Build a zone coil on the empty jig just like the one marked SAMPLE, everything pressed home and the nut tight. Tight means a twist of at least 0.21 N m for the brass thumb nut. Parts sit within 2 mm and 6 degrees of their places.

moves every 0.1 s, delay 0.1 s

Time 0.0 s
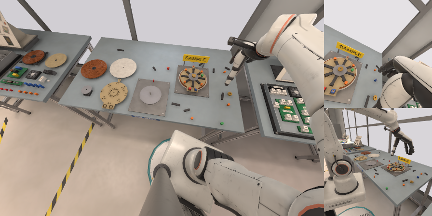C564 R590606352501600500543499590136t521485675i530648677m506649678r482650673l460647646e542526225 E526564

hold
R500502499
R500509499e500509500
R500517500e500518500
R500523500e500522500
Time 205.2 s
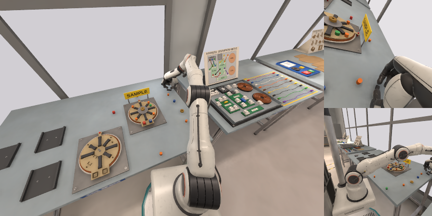C547 R516649447500600501404500528010t525544654i525589657m509562605r486557594l470555584e541581339 E492547

R521493509500523500500
R519495508501521500500
R513497506502515500500
R507499502501508500500
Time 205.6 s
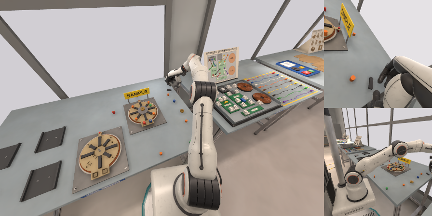C547 R523647451500600500416499554012t525543654i525590657m509562605r486557594l470555584e542573335 E492547

hold
R501499499501500499500
hold
R500499499 B500501500
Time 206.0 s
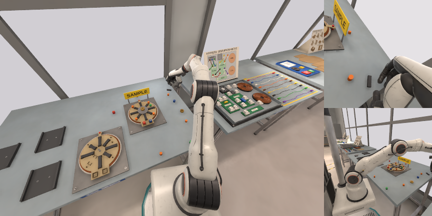C547 R524647451500600501417500556012t525543654i525590657m509562605r486557594l470555584e542572334 E492547

B498508500
B494521500
B489536500
B486547501
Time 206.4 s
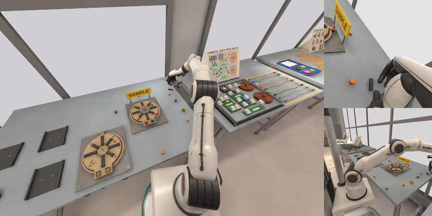C547 R523648451500600501417499556012t525543654i525590657m509562605r486557594l470555584e542572334 E492547

B485553501
B485554501
B486549500
B489541500
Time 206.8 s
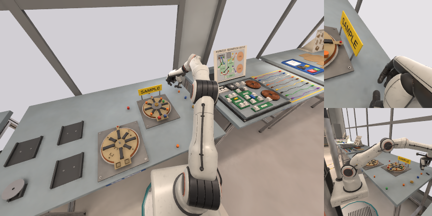C547 R524647451500600501417500556012t525543654i525590657m509562605r486557594l470555584e543572334 E492547

B492528500
B496514501
hold
hold
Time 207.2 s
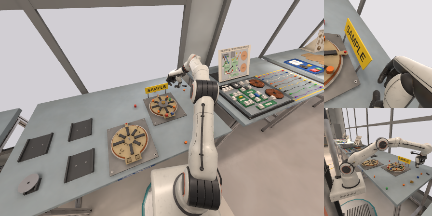C547 R524647451501600501417500556012t525543654i525591657m509562605r486557594l470555584e543572334 E492547

hold
hold
hold
hold
R508496503500508500500
